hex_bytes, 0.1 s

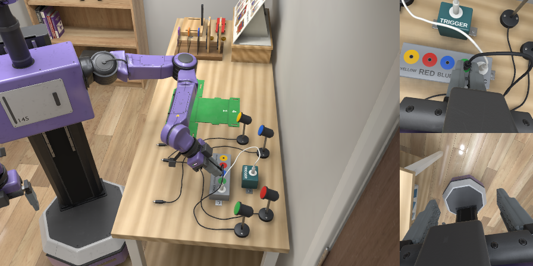R -477 765 494, 0 100 0, -91 0 -42, 94. L 57 921 757, 65 76 -6, -9 0 -100, 10. Base. Camera 1013, 0 70 71, 100 0 0

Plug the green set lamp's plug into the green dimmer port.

8008008008008008000007F37FE810800800800FFC800800800
